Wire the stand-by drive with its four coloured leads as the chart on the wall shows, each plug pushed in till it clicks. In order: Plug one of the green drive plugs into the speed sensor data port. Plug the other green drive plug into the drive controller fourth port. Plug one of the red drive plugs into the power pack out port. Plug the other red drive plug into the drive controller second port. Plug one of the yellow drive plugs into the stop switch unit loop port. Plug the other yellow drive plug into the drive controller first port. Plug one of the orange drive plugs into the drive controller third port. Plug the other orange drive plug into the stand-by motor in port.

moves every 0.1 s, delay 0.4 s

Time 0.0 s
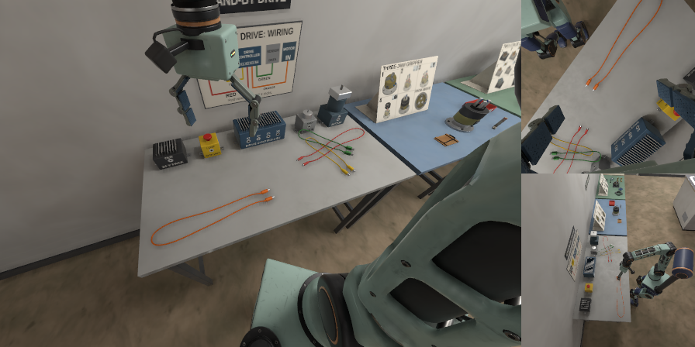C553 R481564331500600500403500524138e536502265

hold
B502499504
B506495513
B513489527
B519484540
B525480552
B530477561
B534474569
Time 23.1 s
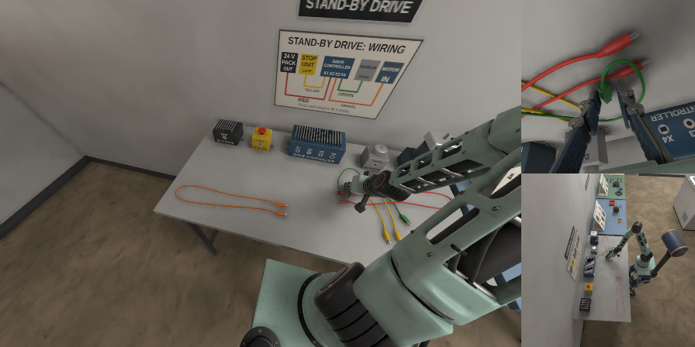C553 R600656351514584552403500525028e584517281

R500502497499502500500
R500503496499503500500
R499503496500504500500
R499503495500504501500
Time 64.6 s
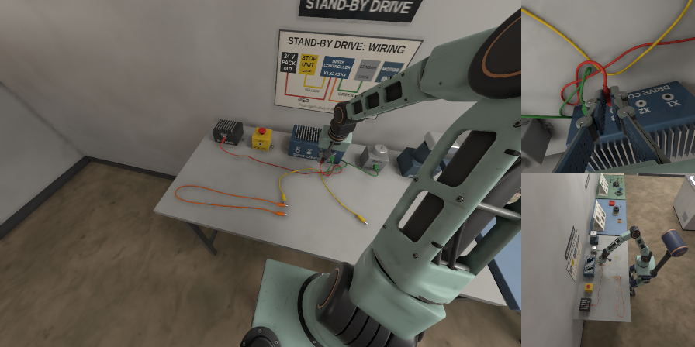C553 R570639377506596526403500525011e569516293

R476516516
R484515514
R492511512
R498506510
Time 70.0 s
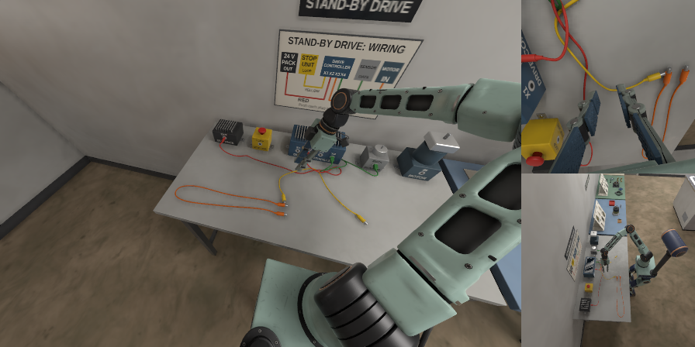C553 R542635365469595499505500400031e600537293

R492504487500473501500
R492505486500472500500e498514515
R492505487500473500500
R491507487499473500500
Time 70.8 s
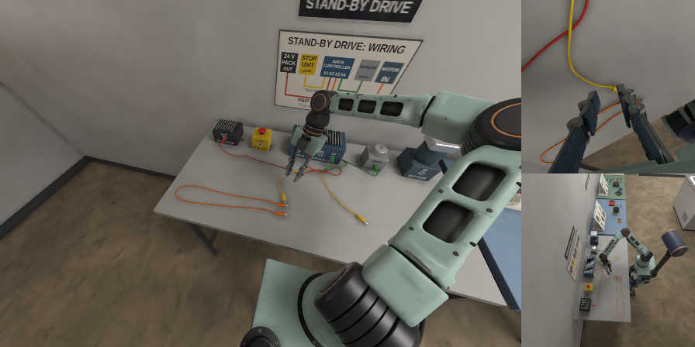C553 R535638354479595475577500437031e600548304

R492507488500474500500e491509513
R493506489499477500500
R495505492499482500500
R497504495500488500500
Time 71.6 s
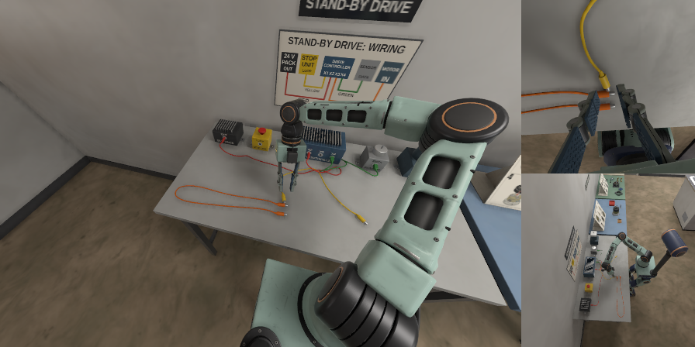C553 R529644344502594466600500507031e592554315

hold
R500502500
R499511500500502500500
R499521500500503500500
R499524500
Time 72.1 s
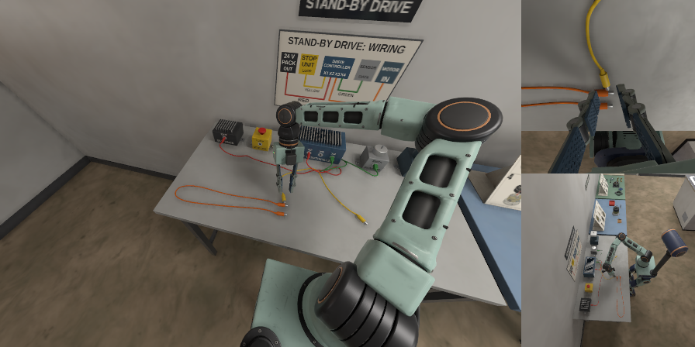C553 R528644343505594466599500514031e592554316

R499522500500501500500
R499517501
R500511500e502509503
R500505500e503507501
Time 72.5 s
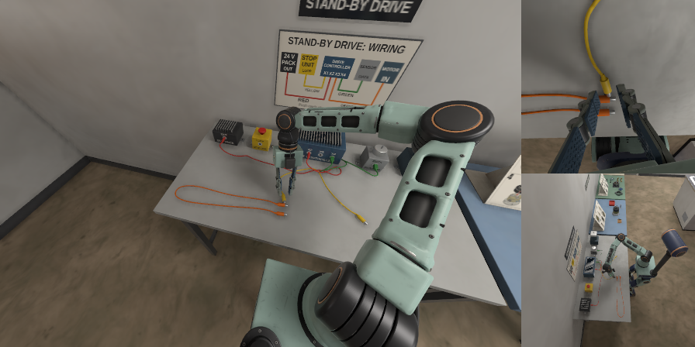C553 R528650343504594466599500511031e592556317

R500502500e501502500
hold
hold
R500501500500500501469
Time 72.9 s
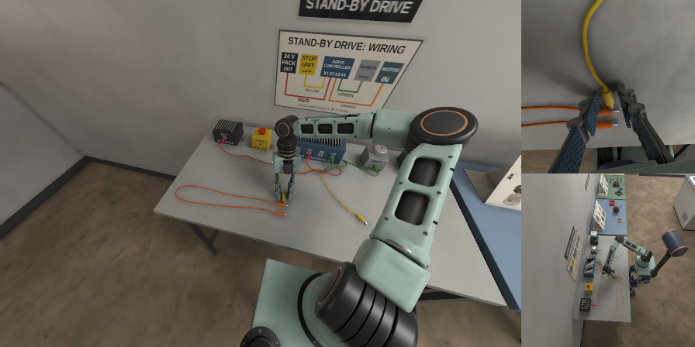C553 R528656343504594466599500511031e591561319

R500500500
hold
hold
hold
hold
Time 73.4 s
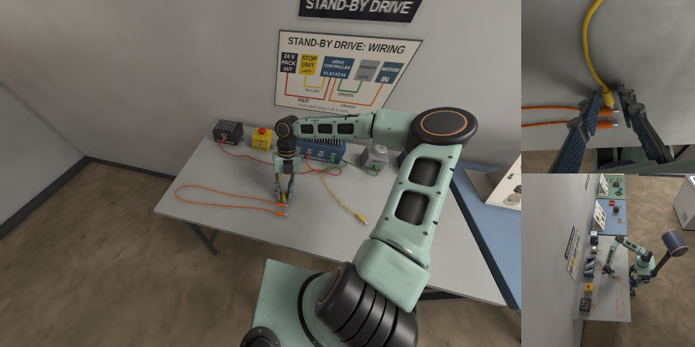C552 R528656343504594466599500511031e592561319

hold
R500485501500504500500
R500471502500510500500
R499468505500517500500
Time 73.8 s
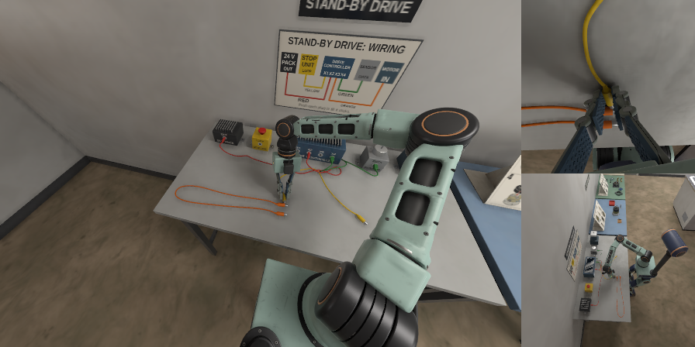C553 R528656343503594466599500511014e592561319

R497475509499523500500
R495481513499527500500
R494487514499528500500
R495491514499528500500e505495493
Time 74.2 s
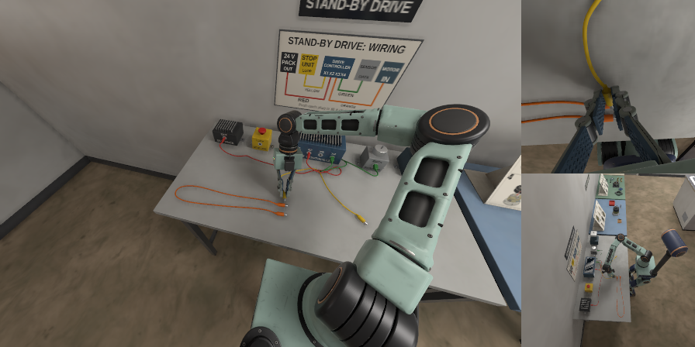C553 R527650344501594466600500504014e593557317

R495493514500527500500e505495492
R495494513500527500500
R495495513500527500500
R495496514500527501500
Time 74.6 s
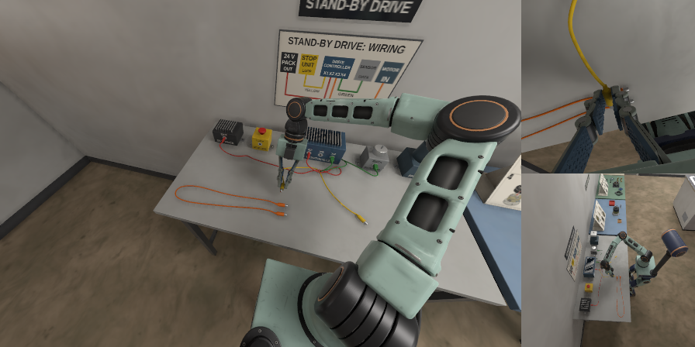C553 R526642348489594468594500466014e594551313

R495496514500527501500
R495496515500528500500
R495496515500528500500
R496497514500527500500
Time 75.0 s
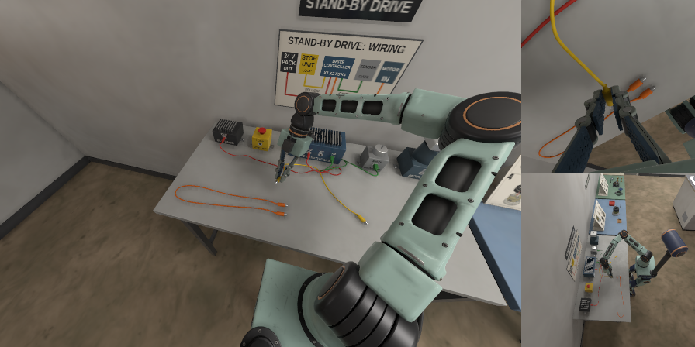C553 R523639354477594475572499431014e595548309

R496497514500527500500e496487492
R495498514500527500500
R495498514500527500500
R495498513500527500500
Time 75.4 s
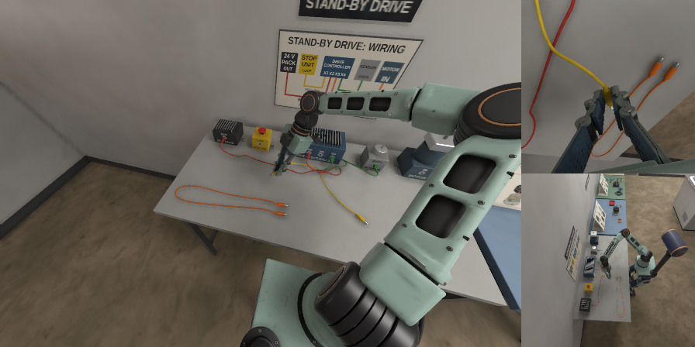C553 R521637361468594486538500408014e594542306

R496499514500527500500
R495500514500528500500
R495500513500527500500
R495500513500527500500
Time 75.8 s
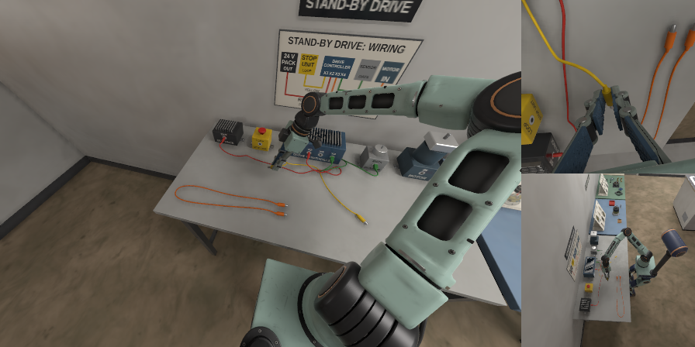C553 R519636367466594500499499400014e591536303

R496501513500527500500
R496501513500528500500
R496502513500528500500
R496502513500527499500
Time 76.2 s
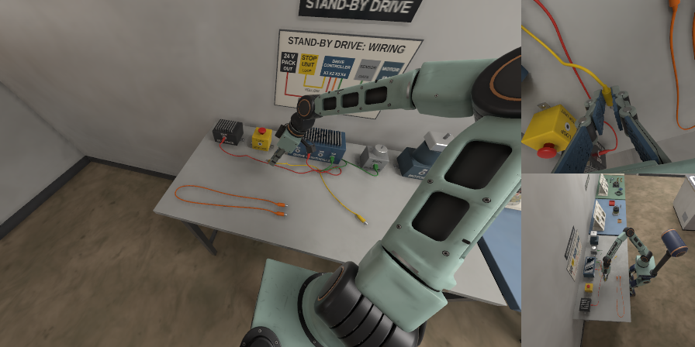C553 R517636373469594514459500409014e582528301

R496502513500527499500
R496502512500527499500e465493503
R496502513500527500500
R497502513500528500500
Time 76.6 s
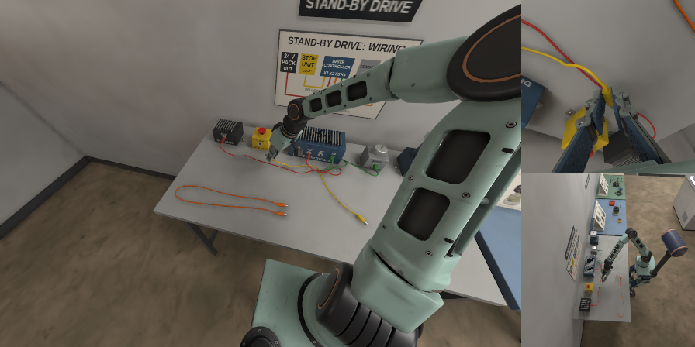C552 R515637379477594525425499434014e568520300

R496503512500527500500
R496502512500527499500
R497502511500525499500
R497502509500520500500
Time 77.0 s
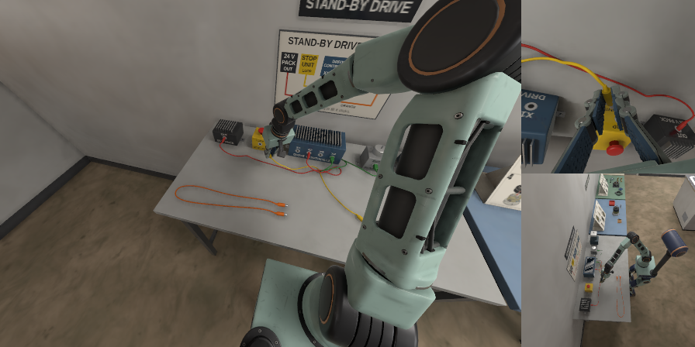C553 R514638384489594532405500469014e553518302

R498502506500514500500
R499501504500509500500
R499501502500506500500
hold
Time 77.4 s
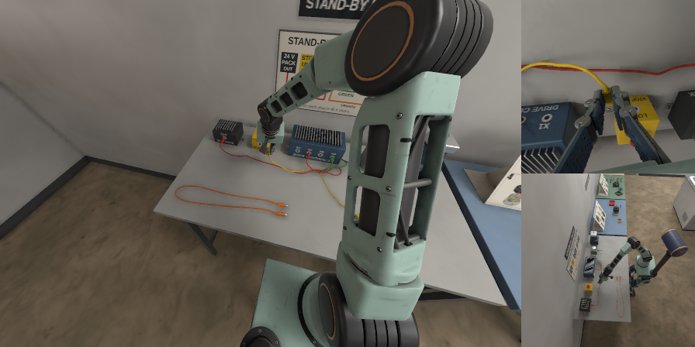C553 R512638390503594534400500508014e539519304

R500500501500501500500
hold
R500500500
R498500500
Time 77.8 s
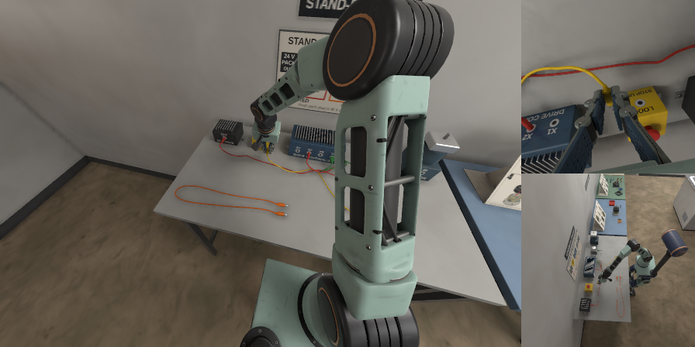C553 R511639392508594533403500524014e535520306

R489503505502500499500
R480508511503500499500
R475514517503500499500
R477518519503500499500
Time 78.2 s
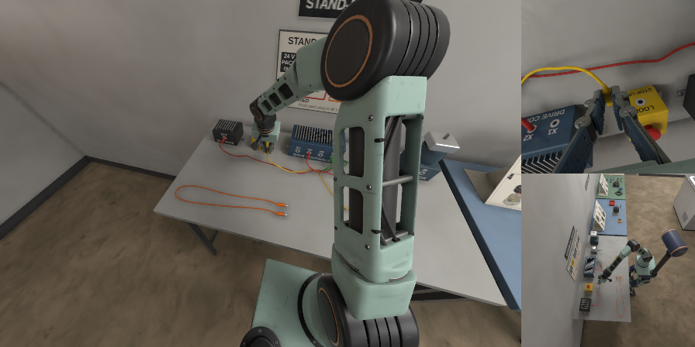C553 R511639392508594533403500525014e534520306

R485517517
R493512513502500500500
R499505511
R501501510
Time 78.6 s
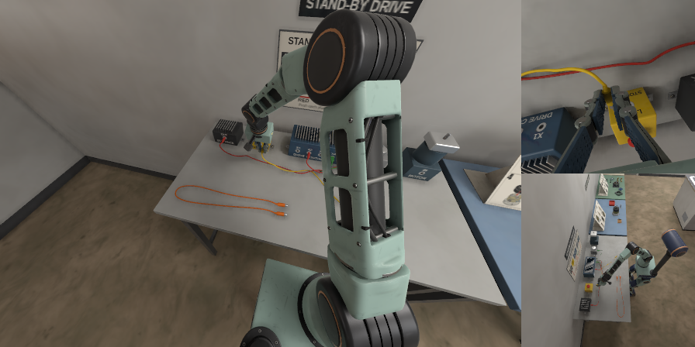C552 R504642396509593536403500525014e529524310

R503500509
R503500509501500500500
R503499510502500500500
R504499513
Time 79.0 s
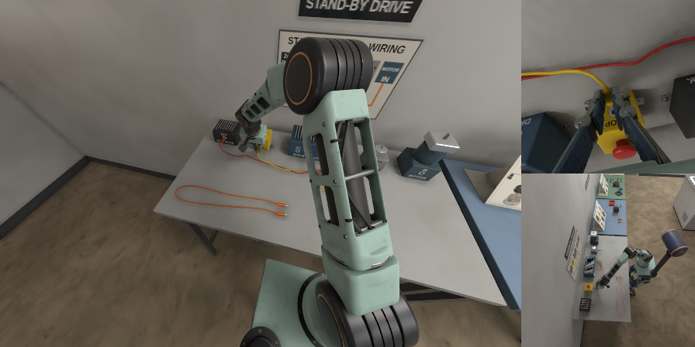C553 R500647403510592538403500525014e524530314

R505498517503500500500
R507498520
R507498523505500500500
R508498524
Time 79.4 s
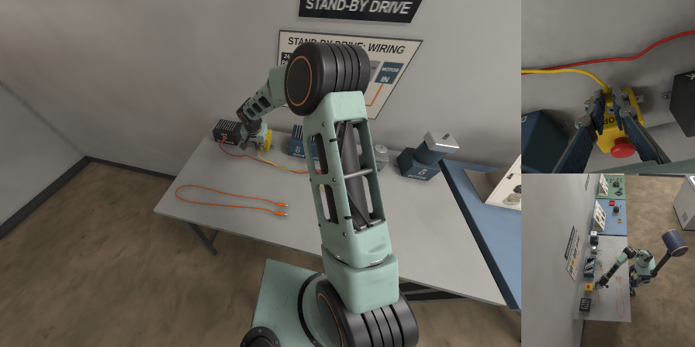C552 R501648405510592538403500525014e525532317

hold
hold
hold
hold
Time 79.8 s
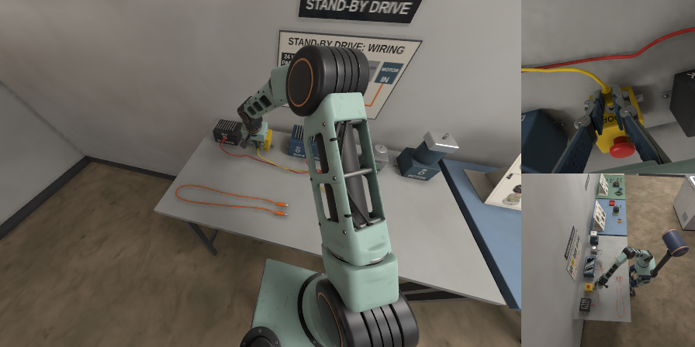C552 R501647407509592537403500524013e526533318

hold
hold
R506503516
R506503518
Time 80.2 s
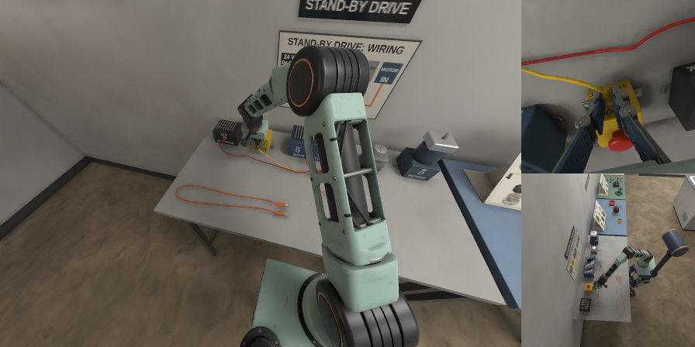C552 R501646409509592538403500525014e526533319

hold
hold
R504504511502500500500e502502502
R503504505501500500500e502500501
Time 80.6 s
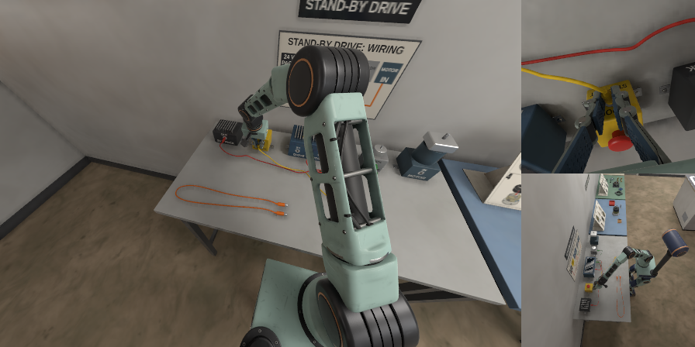C552 R501646409509592538403500524014e526533319

R501504498e499498498
R499505492
R498505486
R498504484498500499500
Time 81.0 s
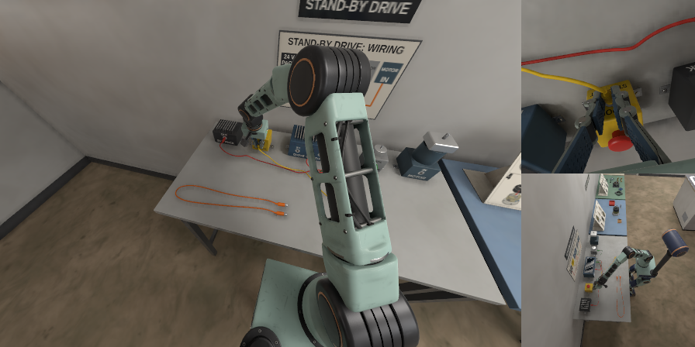C552 R501646409509592538403500524014e527533318

R503497486
R509493485
R519488485
R525484486
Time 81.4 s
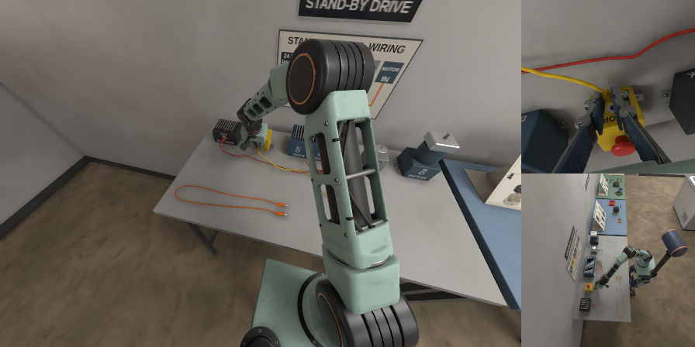C552 R501647405509592539403499524014e526531315

R524485488
R518490491
R508496496
hold
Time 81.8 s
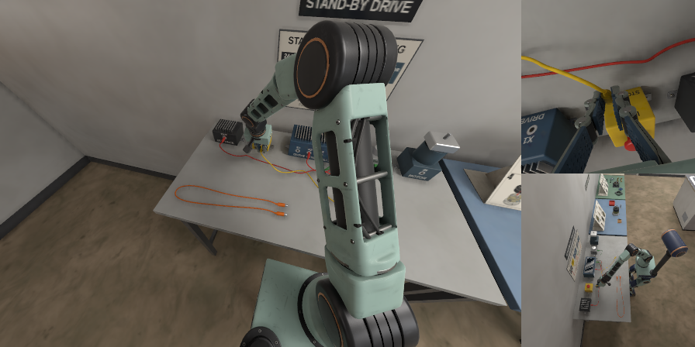C553 R506643398510592539403500524014e527525310

hold
R503501490503500499500
R505502479507500498500
R505502472509500497500
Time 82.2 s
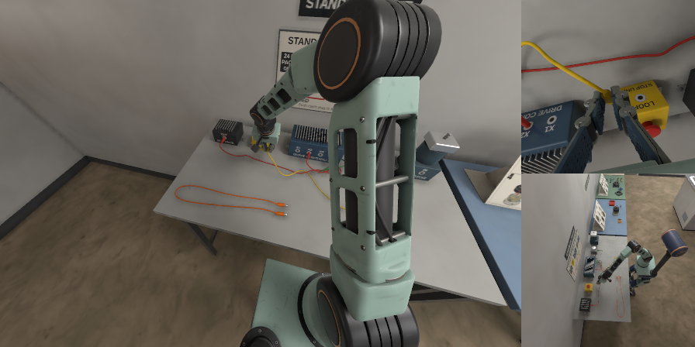C553 R512640394510592539403500524014e532520306

R504502472509500497500e476488474
R505503472508500497500e475491475
R506505474508501498500e470495477
R505509477507501498500e472500484
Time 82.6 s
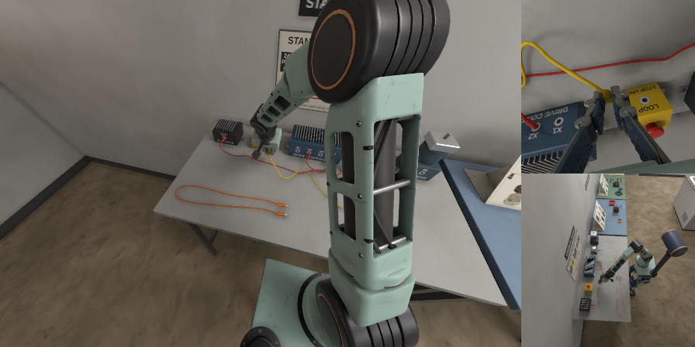C552 R513641389511589545403500524014e529518302

R504513480505501498500
R504514483505501498500
R503519489505500499500
R500526495
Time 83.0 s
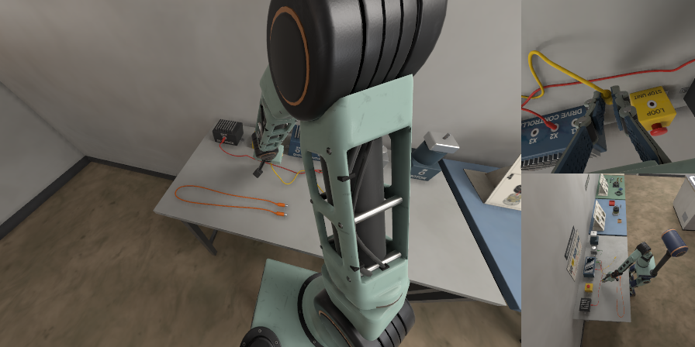C552 R516642378514582556403500524014e517514290

R499526499e503515526
R499518500e506511520
R500509499
hold
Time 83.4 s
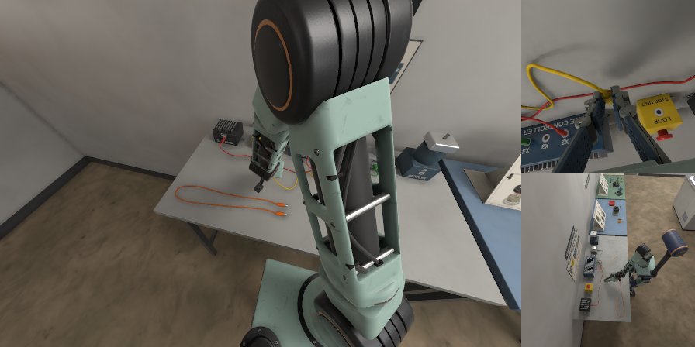C552 R517650372516577562403500525014e514515292

R500503500
hold
R500500500
hold
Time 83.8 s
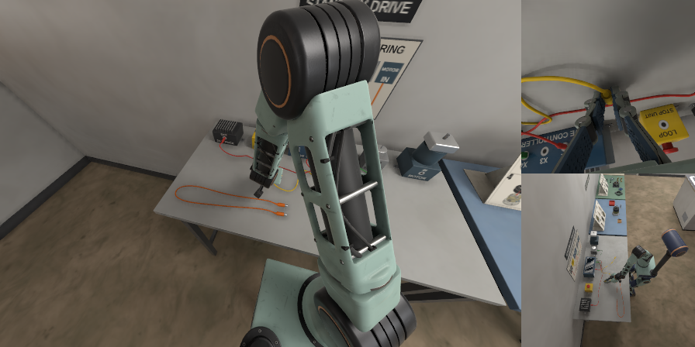C552 R517656372516577562403500525014e515520300

R500500500500500500500
hold
hold
R500500500500500500517
hold
